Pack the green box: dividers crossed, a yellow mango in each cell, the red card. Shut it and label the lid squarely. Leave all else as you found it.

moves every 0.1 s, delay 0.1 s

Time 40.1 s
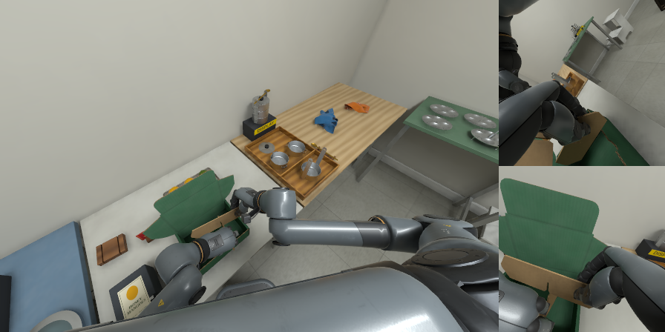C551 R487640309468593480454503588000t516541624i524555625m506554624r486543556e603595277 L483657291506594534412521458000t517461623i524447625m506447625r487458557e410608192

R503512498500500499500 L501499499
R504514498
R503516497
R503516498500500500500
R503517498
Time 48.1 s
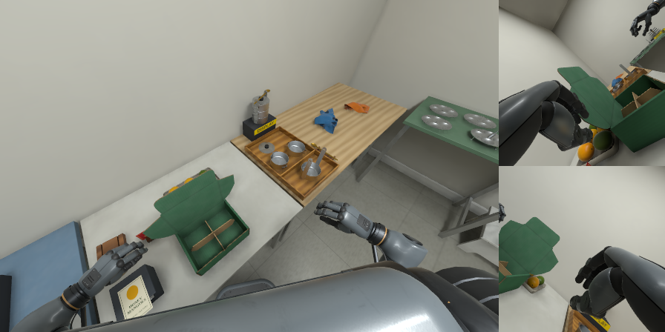C551 R561637306441564549446423534022t517527624i525566625m506566624r487540567e607583201 L408651278533569564454571447018t517470624i525436625m506436625r487460567e382562188

L478496495502499494500
L493499498
hold
L500500500500500500500
hold
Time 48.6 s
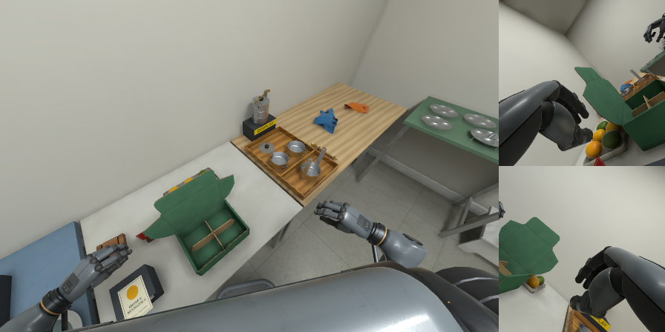C551 R561637306441564549446423534022t517527624i525566625m506566624r487540567e606583201 L400649277538564566460576449018t517470624i525436625m506436625r487460567e381562190

B501500501
B509500509
B523500524
R499501504 B538501542
B549503554
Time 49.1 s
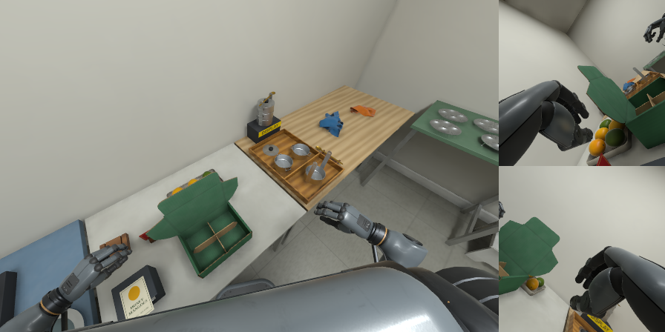C550 R560636307441564550446423534022t517527624i525566625m506566624r487540567e606583200 L400649278538564567460576449018t517470624i525436625m506436625r487460567e380562192

R497502507499499499500 L498503505 B554503559
L498502502 B552503554
R499499498 B544502544
B532501532
B516501515
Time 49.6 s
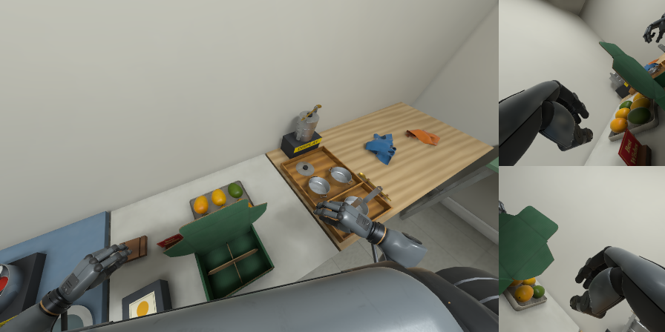C551 R561637306441565548445424534022t517527624i525566625m506566624r487540567e608583197 L400649276538565566460576448018t517470624i525436625m506436625r487460567e381562188

R503499495 L502498497
hold
hold
hold
hold
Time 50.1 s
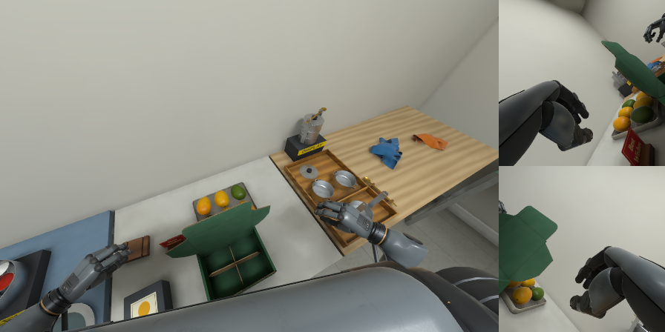C551 R561637307441564549445424534022t517527624i525566625m506566624r487540567e607583203 L400649277538564567460576449018t517470624i525436625m506436625r487460567e381562191

hold
hold
hold
hold
B500500500
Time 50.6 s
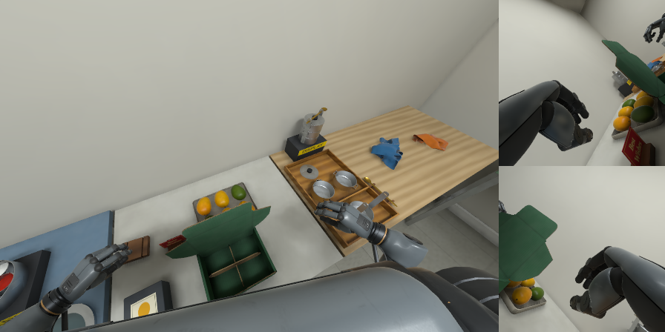C551 R561637306441564549445424534022t517527624i525566625m506566624r487540567e607583202 L400649277538564566460576449018t517470624i525436625m506436625r487460567e381562190

Lt500502500i500496501m500501499
Lt500513502i502485503m500511490
Lt500528502i503470502m500520473
Lt500534499i503466498m500519458
Lt501531496i503473496m500510464
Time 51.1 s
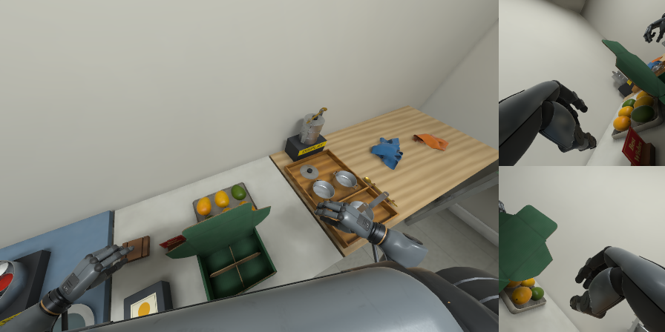C551 R561637306441564549445424534022t517527624i525566625m506566624r487540567e607583202 L400649277538564566460576449038t517488626i527415628m506452607r487460567e381562190

Lt500519496m500501477
hold
Lm500499496
hold
hold
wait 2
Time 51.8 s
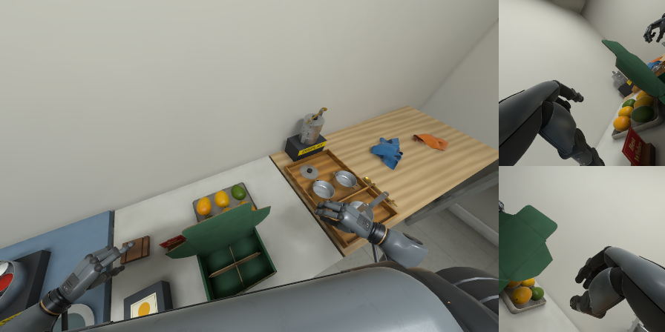C551 R561637306441564549445424534022t517527624i525566625m506566624r487540567e607583202 L400649277538564566460576449070t517513622i529396624m506456575r487460567e381562190

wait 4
L512502515498505503500t500491502i499505501
L524505531495510506500
L532507539493512507500
L536508540493512508500t500497500i500501499
L539508538493512508500i500499499
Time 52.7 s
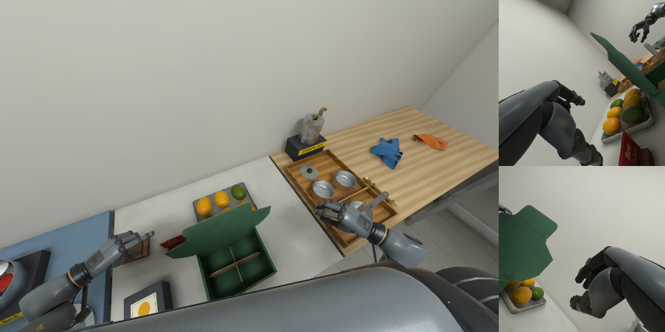C551 R561637306441565549445424534022t517527624i525566625m506566624r487540567e607583202 L411652290541572556447569450057t517504624i528405627m506456575r487460567e379565196

L542507535493512509500i500498498
L544506533493512511500
L546505532493511511500
L548505530494511512500t500498501i500497500
L550504527494512513500t500501500i500499500
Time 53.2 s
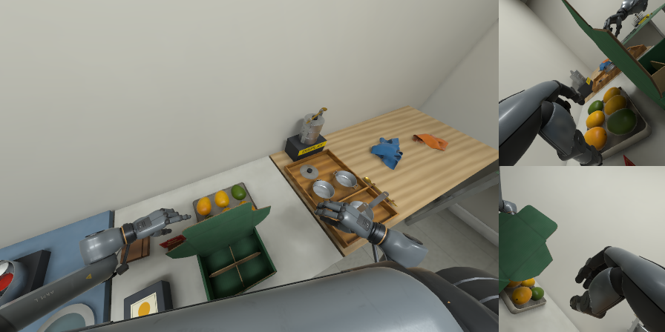C551 R561637306441565549445424534022t517527624i525566625m506566624r487540567e607583202 L435656308536586537425550457057t517503623i528404625m506456575r487460567e376573214

L552503524494512513500t500501500i500501500
L553503520495512513500t500501500
L553505517496511513500
L551506515496510513500
L545508513497509512500
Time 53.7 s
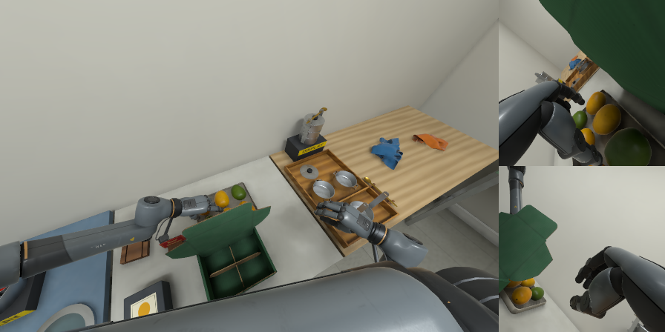C551 R561637306441565549445424534022t517527624i525566625m506566624r487540567e607583202 L461659318521595523409528470057t517504624i528404625m506456575r487460567e378573247

L536509511499508511500
L521506506500505507500
L507501501
hold
hold
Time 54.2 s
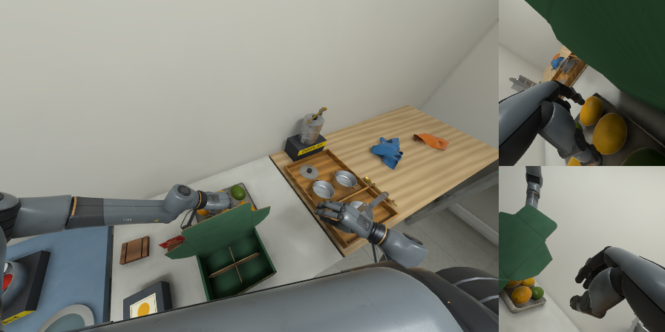C551 R561637306441564549445424534022t517527624i525566625m506566624r487540567e607583201 L475663322508598519403512480057t517504624i528404625m506456575r487460567e388566272

hold
hold
L501500501
hold
hold
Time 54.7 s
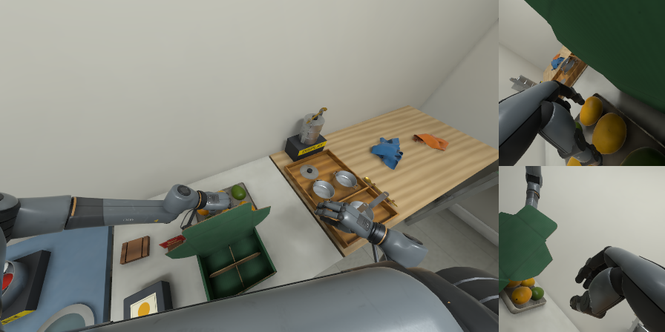C551 R561637306441564549445424534022t517527624i525566625m506566624r487540567e607583202 L475663322508598519403512480057t517504624i528404625m506456575r487460567e388566272

hold
L493500515500504499500t500501500i500499500
L486500530501508499500e504508502
L482499539501510499500
L482499540500511500500
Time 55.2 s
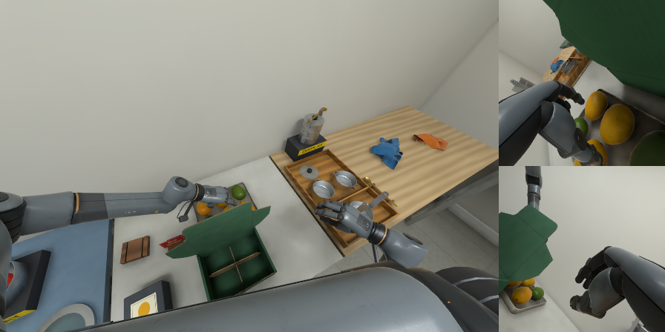C551 R561637306441564549445424534022t517527624i525566625m506566624r487540567e607583202 L472663331511597519402513488059t517505624i528403625m506456575r487460567e389567273

L485500535499512501500
L489502527499511501500
L494501515500506501500
hold
L500500499500500500500
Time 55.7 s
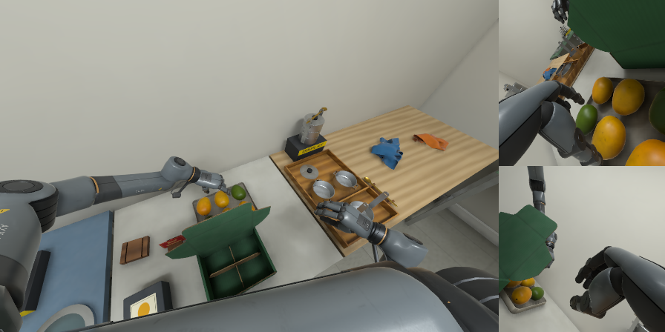C551 R561637306441565549445424534022t517527624i525566625m506566624r487540567e607583201 L466663345513598516401513504059t517505624i528403625m506456575r487460567e397570279

hold
hold
L500500500
hold
hold
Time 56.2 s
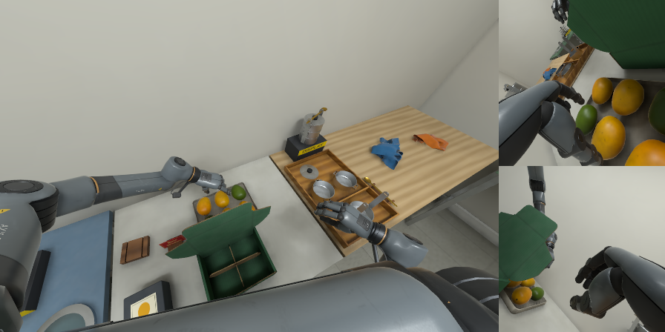C551 R561637306441564549445424534022t517527624i525566625m506566624r487540567e607583202 L466663345513598516401513504059t517505624i528403625m506456575r487460567e397570280

L499500499
hold
hold
hold
L500515504
L500531507
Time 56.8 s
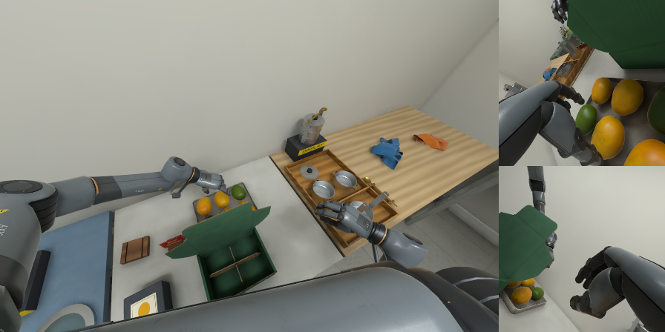C551 R561637306441564549445424534022t517527624i525566625m506566624r487540567e607583202 L466663344513598516401513504059t517505624i528403625m506456575r487460567e397570280

L501534506500501500500
L501529504
L501527503
L501524502
L501514500
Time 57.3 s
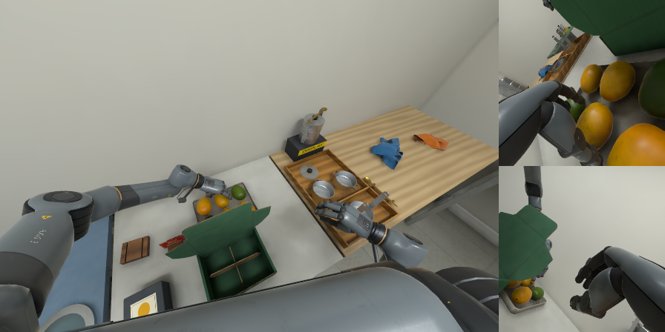C551 R561637306441565549445424534022t517527624i525566625m506566624r487540567e607583202 L466679347514598516401513505059t517505624i528403625m506456575r487460567e406583281

hold
hold
Lt500498500i500502500
L500500501t500496500i500504500
Li500504500
L500500500t500497500i500504500
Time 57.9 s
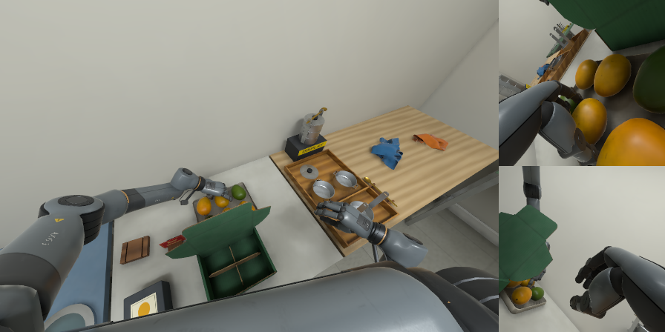C551 R561637306441564549445424534022t517527624i525566625m506566624r487540567e607583202 L466683348513598516401513505056t517503624i528405625m506456575r487460567e408586281

Lt500497500i500504500
Lt500497500i500504500
Lt500497500i500499500
Lt500497500
hold
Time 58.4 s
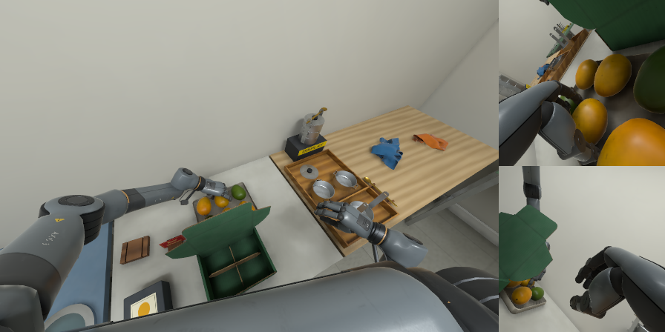C551 R561637306441564549445424534022t517527624i525566625m506566624r487540567e607583202 L466683348513598516401513505049t517498624i528409625m506456575r487460567e408586281

Lt500497500
hold
Lt500497500
Lt500499500i500502500
Lt500493500i499509501m500500498r500500498
Lt500487500i499515501m500500497r500500497
Lt500485500i499516501
Lt501485500i499515500m500500497r500500497
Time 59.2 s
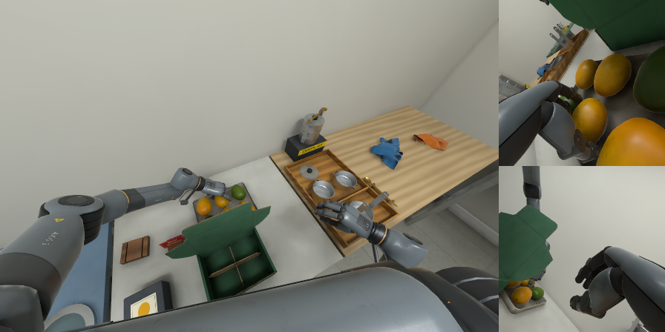C551 R561637306441564549445424534022t517527624i525566625m506566624r487540567e607583202 L466683348513598516401513505045t517494624i528410626m506456573r487460565e408586281

Lm500500497r500500497
Lm500500497
Lt503487499m500500497r500500497
Lm500500497r500500497
L500499500
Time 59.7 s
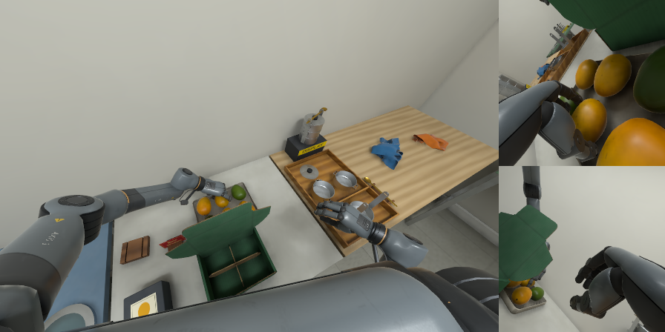C551 R561637306441564549445424534022t517527624i525566625m506566624r487540567e607583202 L466683347514598516401513505042t516492624i527411626m506456568r487460561e408586281

L500493500i499514499m500500497r500499497
L500485500t502486499i499515499m500500497
L500481500t502485499i499515499
L498480498500499500500t502483499i499515499m500499498r500499499
L489476488501492499500
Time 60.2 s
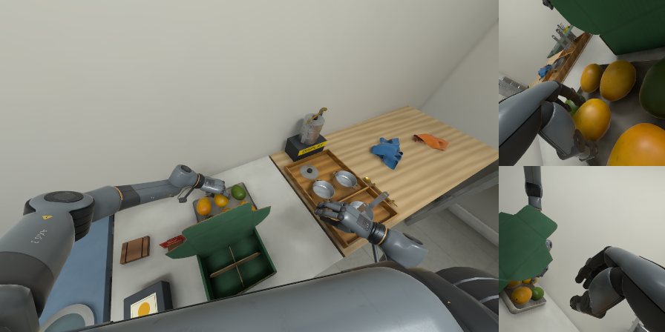C551 R561637306441564549445424534022t517527624i525566625m506566624r487540567e607583202 L466677347513598516401513505039t517491624i527414625m506456564r487459557e405582281

L480473475503485499500
L473478464504482499500
L470484458504482498500
L468490455503483499500
L467494456502484500500
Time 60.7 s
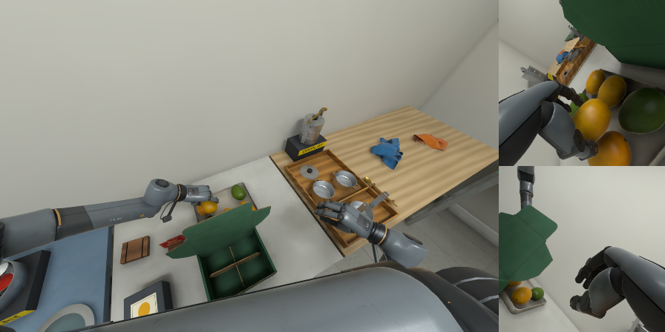C551 R561637306441564549445424534022t517527624i525566625m506566624r487540567e607583202 L453666331509596525404515477039t516490624i527414625m506455563r487458557e384572263

L466496458501485501500
L464497459499486502500
L463497460498487502500
L463496461497488502500
L464496461496488503500
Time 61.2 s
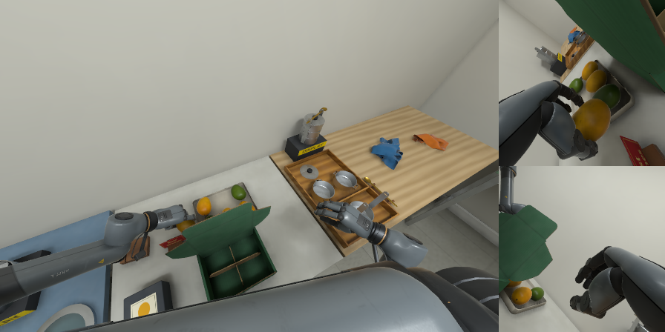C551 R561637306441564549445424534022t517527624i525566625m506566624r487540567e607583202 L433664309499597526414512451039t516490624i527414625m506455563r487458557e373566232

L467496461496488503500
L473497461496489503500
L478498462496491502500
L484498462496491501500
L494499460496491501500
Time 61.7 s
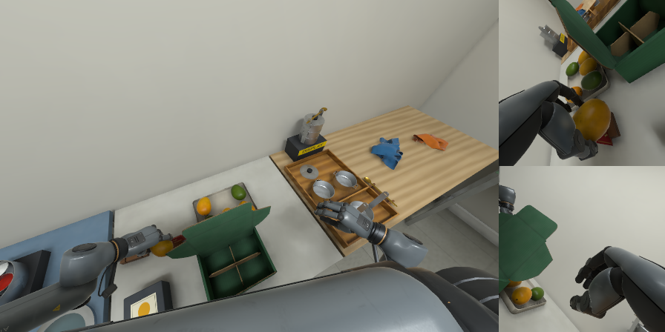C551 R561637306441564549445424534022t517527624i525566625m506566624r487540567e607583202 L417662288490598518425504434039t516490624i527414625m506455563r487458557e374557208

L502499458496491500500
L515499458497491499500
L530500459498492499500
L542499468499493499500
L549499477500494499500
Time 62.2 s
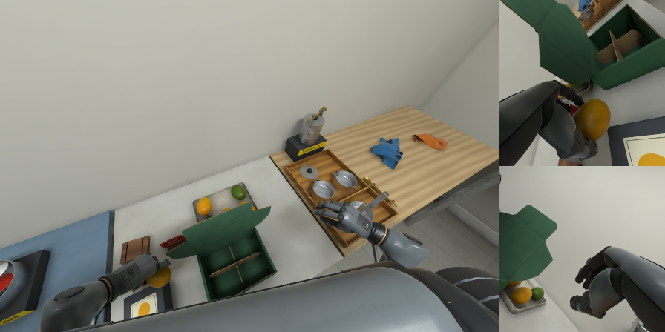C551 R561637306441564549445424534022t517527624i525566625m506566624r487540567e607583202 L425662266489599511437501423039t516490624i527414625m506455563r487458557e381554188

L553499485501495498500
L555498491502495498500e521533480
L555497496503496498500e524537483
L555497498504497498500e528539485
L554497501504498498500
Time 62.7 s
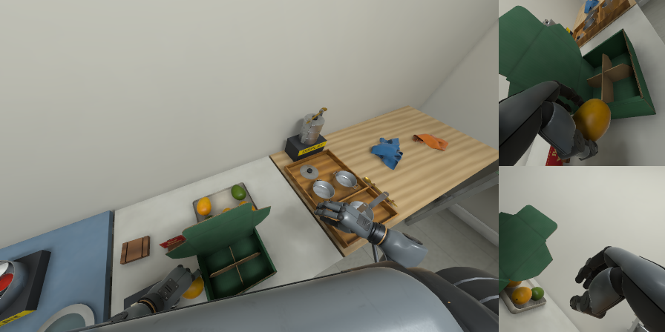C551 R561637306441565549445424534022t517527624i525566625m506566624r487540567e607583202 L454661260490599514445506417039t516490624i527414625m506455563r487458557e393570175

L552497503503498498500
L545498503503498498500
L536498503503498498500
L522498502
hold
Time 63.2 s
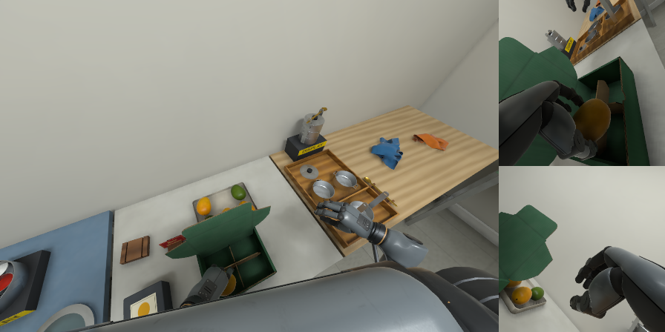C551 R561637306441564549445424534022t517527624i525566625m506566624r487540567e607583202 L478660262491598519448512415039t516490624i527414625m506455563r487458557e411589169

L500500500
hold
hold
hold
L498513500
